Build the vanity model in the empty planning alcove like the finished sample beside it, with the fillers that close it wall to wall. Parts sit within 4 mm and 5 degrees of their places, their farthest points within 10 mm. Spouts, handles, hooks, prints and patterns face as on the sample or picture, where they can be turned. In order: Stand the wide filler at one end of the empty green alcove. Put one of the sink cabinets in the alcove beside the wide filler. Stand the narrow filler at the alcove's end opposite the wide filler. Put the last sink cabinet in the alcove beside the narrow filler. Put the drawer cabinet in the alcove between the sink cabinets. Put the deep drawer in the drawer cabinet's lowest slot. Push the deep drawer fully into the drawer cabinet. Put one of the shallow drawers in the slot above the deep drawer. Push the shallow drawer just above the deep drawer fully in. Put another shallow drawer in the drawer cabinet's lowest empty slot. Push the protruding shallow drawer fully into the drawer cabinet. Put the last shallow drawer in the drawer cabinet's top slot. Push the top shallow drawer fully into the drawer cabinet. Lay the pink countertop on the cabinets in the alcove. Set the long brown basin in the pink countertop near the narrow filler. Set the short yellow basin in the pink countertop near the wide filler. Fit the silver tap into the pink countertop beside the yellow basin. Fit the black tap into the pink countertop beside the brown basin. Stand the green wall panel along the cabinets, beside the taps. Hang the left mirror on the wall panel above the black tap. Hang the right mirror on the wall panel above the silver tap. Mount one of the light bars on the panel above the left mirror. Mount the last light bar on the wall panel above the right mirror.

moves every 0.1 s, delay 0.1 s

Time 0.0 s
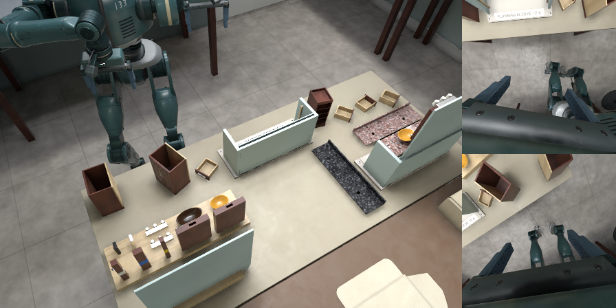C554 R407683441501600500402501480110e333641447 L478668498500600499402499479110e503629568

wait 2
L502501500500499501500
L504502500499497501500
L507503499498496502500
L509504499498494503500
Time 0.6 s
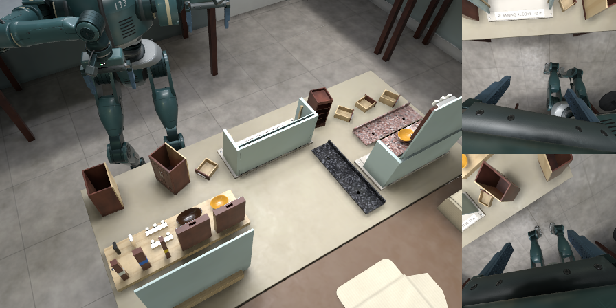C554 R407683441501600500402501480110e333641447 L479669498498600499403498477110e504630568

L511506499498493504500
L512509498498492505500
L513511497497491505500
L514513496497490506500e508523504
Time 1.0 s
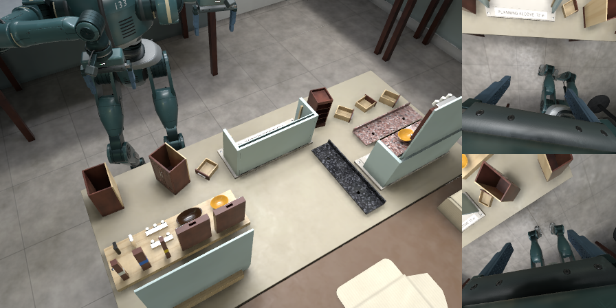C554 R407683441501600500402501480110e333641447 L484672497492600495406491466110e507637570

L514515494498490506500e509524501
L512517492499490506500e510526497
L510519490499491507500e510527493
L508520488500492507500e511529491
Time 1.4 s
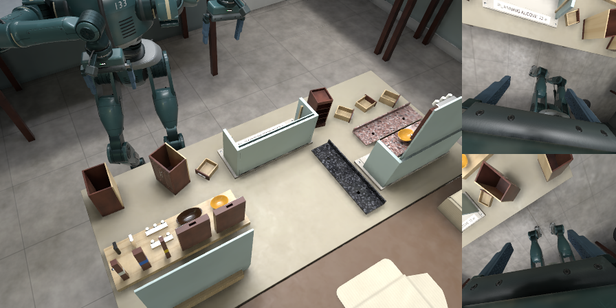C554 R407683441501600500402501480110e333641447 L489679494484598490414481453110e510648571

L506522486501492506500e510526487
L503523484502493504500e510526484
L500522482502495503500e509522481
L498521480502496502500e509519478
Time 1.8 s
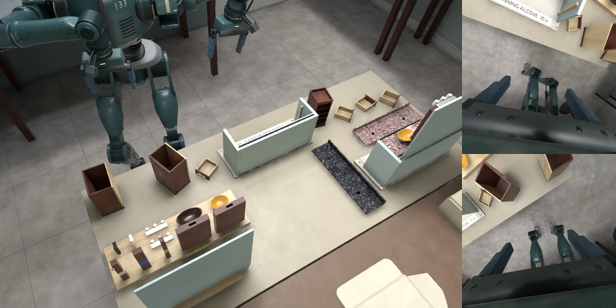C554 R407683441501600500402501480110e333641447 L491689488477597490421475444110e515659566

L497520480503496501500e507515476
L495518479503497499500e506512474
L494516480503498498500e504509474
Re500499501 L494514480503498496500e503504474
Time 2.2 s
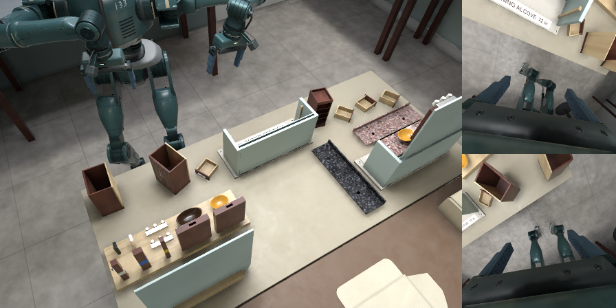C554 R407683441501600500402501480110e333641447 L489697479477597493424478439110e518666555

L496512481503498495500e501501475
Re501500500 L496510481503498493500e501496474
L497509484503498493500e500495478
L499506487502498493500e498492482
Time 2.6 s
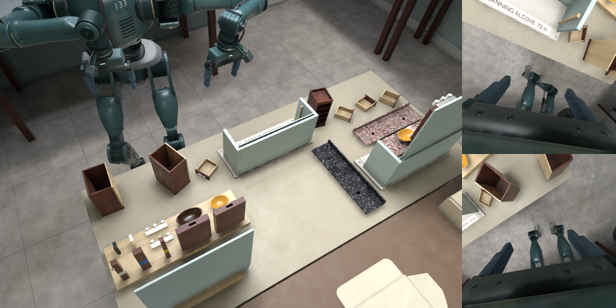C554 R407683441501600500402501480110e333640447 L487702471486599497424487436110e519667544

L500505489502499494500e499493484
L500503490501499494500e499494487
L501503492501499494500e499494490
L501501494501499495500e499493492
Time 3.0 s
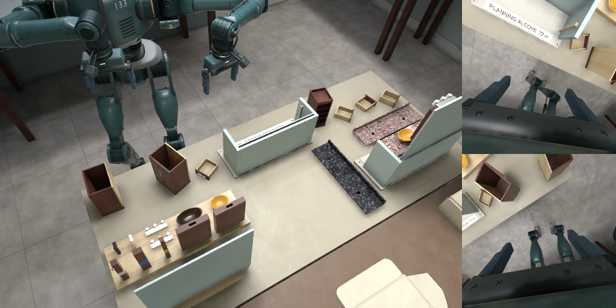C554 R407683441501600500402501480110e333640447 L488703466495600499424496435110e519664537

L501501496500499497500
L501500497500499498500
hold
L500500500
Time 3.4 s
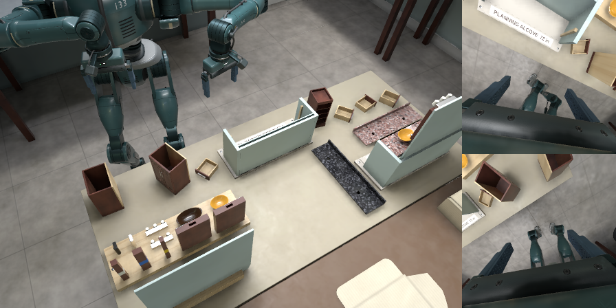C554 R407683441501600500402501480110e333640447 L488704465500600500425500434110e518662534

hold
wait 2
B503502503
B510508508
B519514514
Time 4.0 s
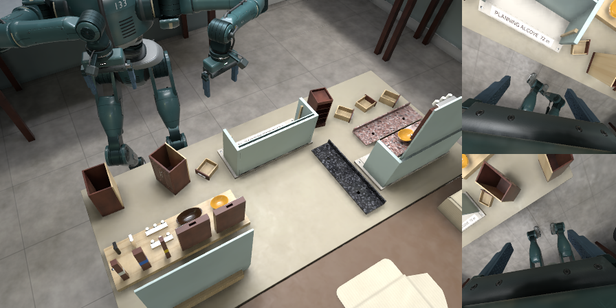C554 R408683441501600500402501480110e334640446 L489703465500600500426500433110e519662534

B527520521
B534526526
B540531531
B543534534
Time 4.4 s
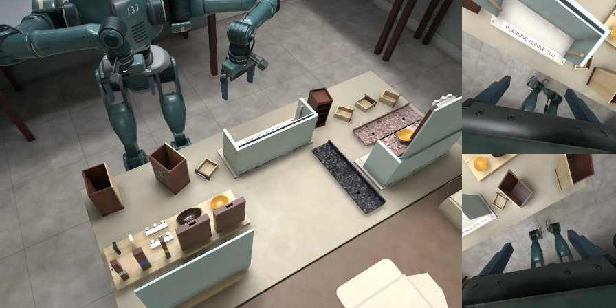C554 R427683433501600500404501473110e350640435 L506703462500600500430500428110e529662533

B546535536
B547536537
B546536537
B544535535
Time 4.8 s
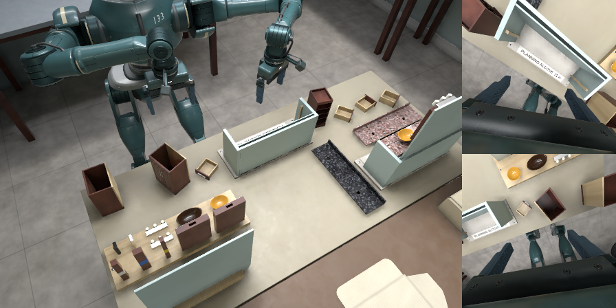C554 R459683422501600500407501463110e381640416 L534704459500600500439500421110e549662533

B541532532
B536528528
B530522524
B522517518
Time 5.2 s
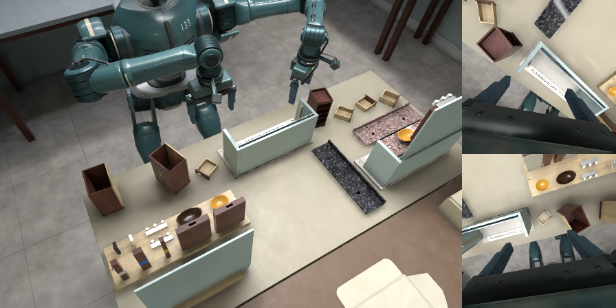C554 R487683416501600500411501454110e411640402 L558704460500600500446500416110e567662535

B514511511
B506505505
hold
hold
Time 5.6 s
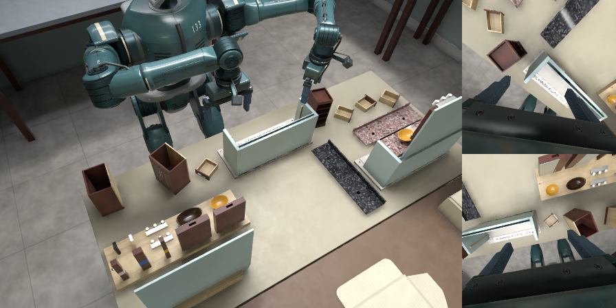C554 R496683415501600500412501452110e423640398 L565704461500600500449500414110e573662536

hold
hold
R495504492500504500500
R488507483500509500460
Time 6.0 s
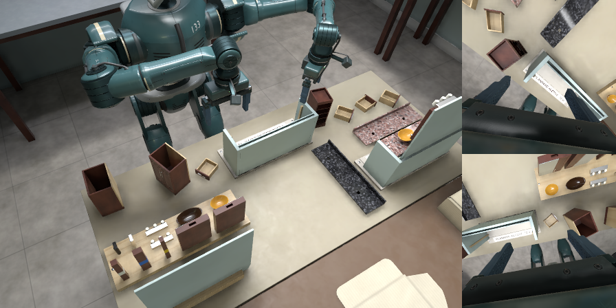C554 R495683414501600500412501452110e423640398 L565704461500600500449500414110e573662536

R479512472500515500460
R473516463500520500460
R470519457500523500460
R469520455500524500460
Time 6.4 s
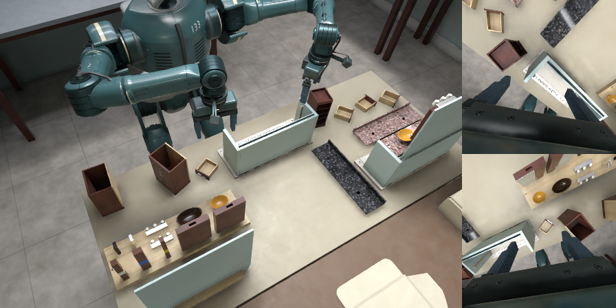C554 R486689401501600500403501475084e413644394 L565704461500600500449500414110e573662536

R468520455500524500460
R468520455500524500500
R468520455500524500500e471508498
R468520456500524500500
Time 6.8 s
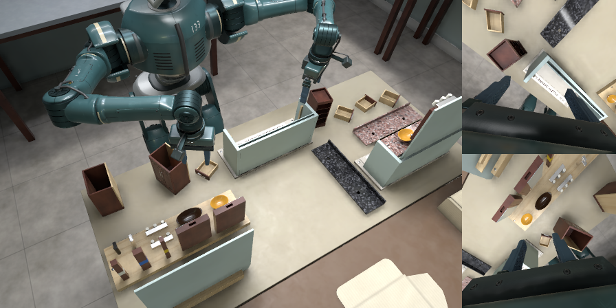C554 R472698381501600500401501512048e399649390 L565704461500600500449500414110e573662536

R469519455500524500500
R469520455500524500500
R468520455500524500500
R468520455500524501500
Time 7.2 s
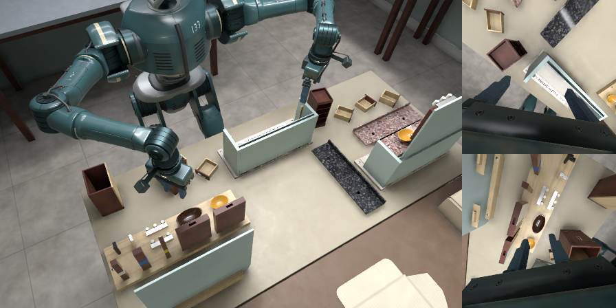C554 R458707361502600501412501547040e389654389 L565704461500600500449500414110e573662536

R469520455499523501500
R469520456499523500500
R470518457499523500500
R472517460500521500500
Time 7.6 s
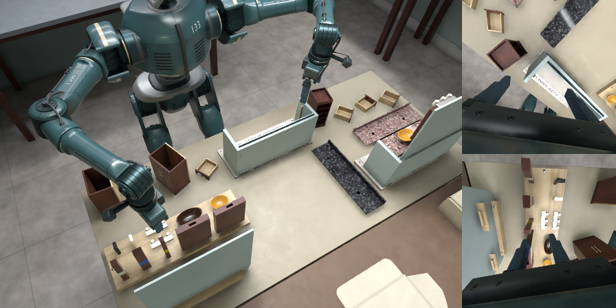C554 R445715341501600500434501575040e386659389 L565704461500600500449500414110e573662536

R480513470500516500500
R487508481499510500500
R494504491499505500500
R498501496
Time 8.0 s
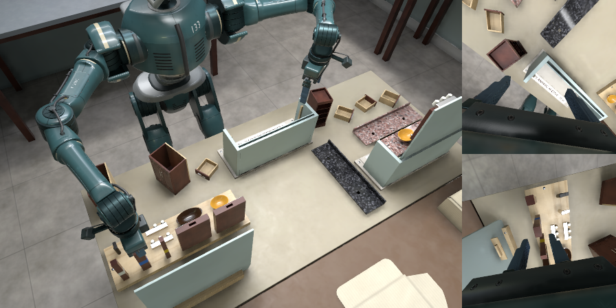C554 R437720330501600500451501587040e389663388 L565704461500600500449500414110e573662536

hold
hold
hold
R500509501
R500518501
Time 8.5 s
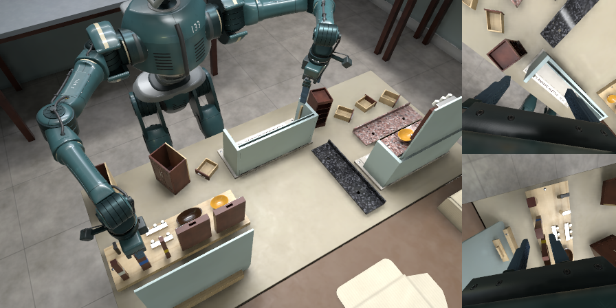C554 R436720329501600500451501587040e389663388 L565704461500600500449500414110e573662536

R500522501500501501500
R500519500
R500512500
R500504500500500500471
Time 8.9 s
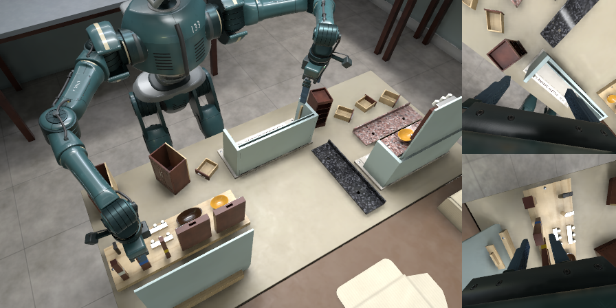C554 R437728330500600500452501588040e389667388 L565704461500600500449500414110e573662536

hold
hold
hold
hold
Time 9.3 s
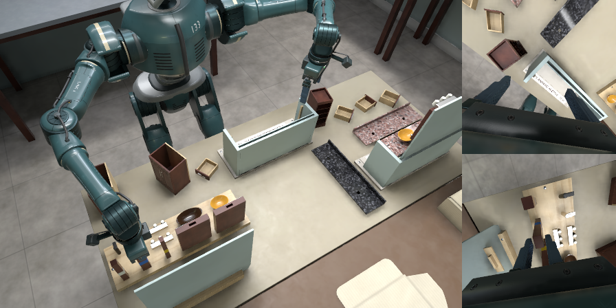C554 R436730330500600500452500588021e390667388 L565704461500600500449500414110e573662536

hold
R500498500
R500492500500500500495
R500485500500500500504
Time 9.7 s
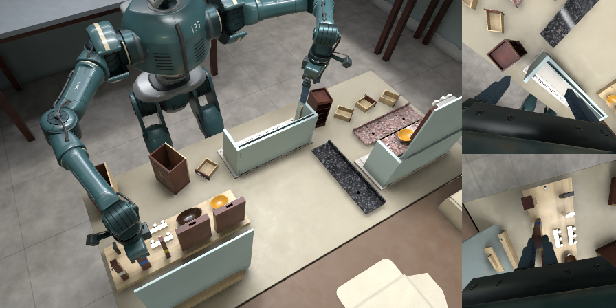C554 R437729330500600500452500588015e390667388 L565704461500600500449500414110e573662536

R501481505e496487501
R502479512
R504473524
R507467536
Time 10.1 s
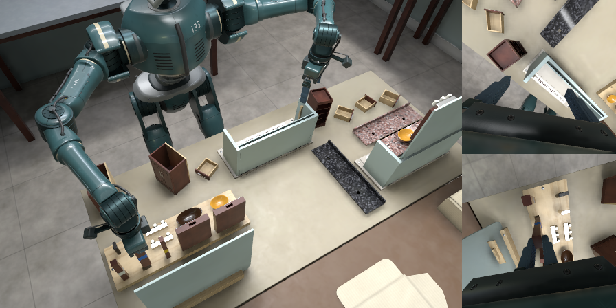C554 R437722332500600499452501588015e387662388 L565704461500600500449500414110e573662536

R508463543
R509461547
R509460548
R510461548
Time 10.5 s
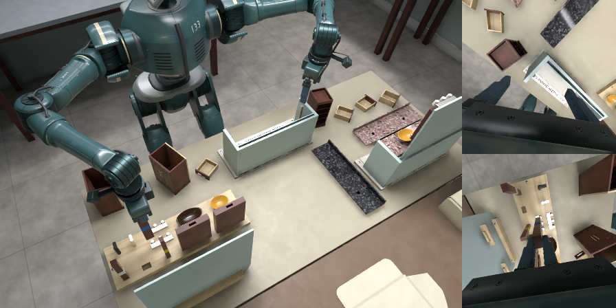C554 R440706350501600499452501588015e377655391 L565704461500600500449500414110e573662536

R512465550
R515470552
R520477554e505483503
R523483556501499500500e511483502
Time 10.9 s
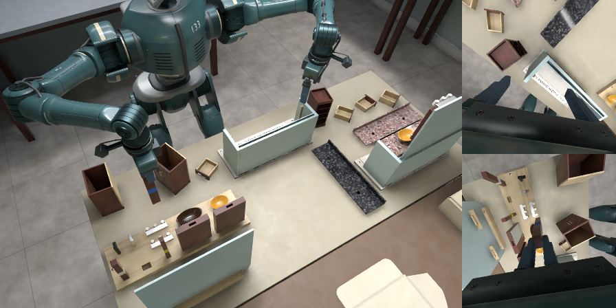C554 R445691371501600499452501588015e374649394 L565704461500600500449500414110e573662536

R526491556e517486500
R528497556
R529499556
R529500555
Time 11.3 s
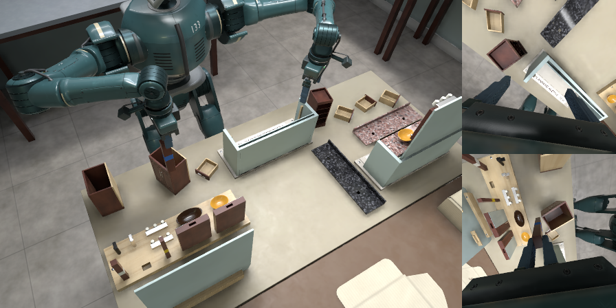C554 R455687395500600499451501587015e381642394 L565704461500600500449500414110e573662536

R530501555
R530504555e542484504
R531510552e546487506
R533519548e549493507
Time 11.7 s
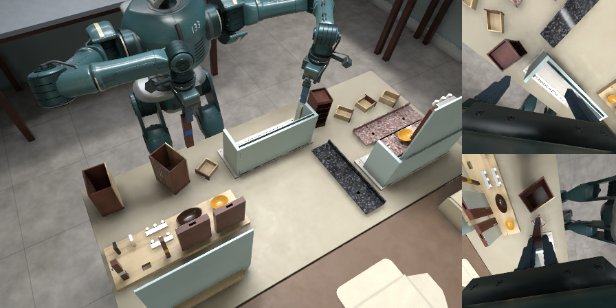C554 R468688419500600500451500587015e397636395 L565704461500600500449500414110e573662536

R534529542
R534537535
R533543529
R532547524
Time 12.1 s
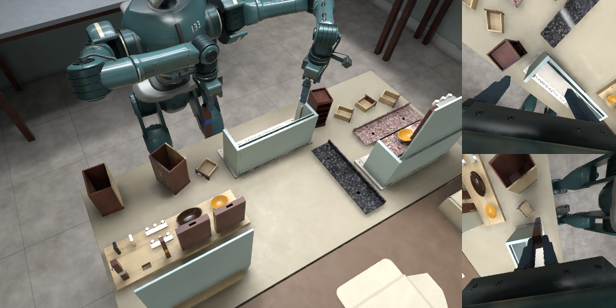C554 R482699438500600500451500587015e419636398 L565704461500600500449500414110e573662536

R531547519
R528543513
R522532498
R515521483
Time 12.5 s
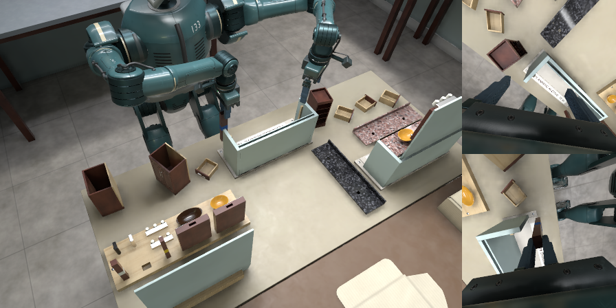C554 R494719447500600500451500587015e437645403 L565704461500600500449500414110e573662536

R509513477
R506509479
R504504487
R501501495
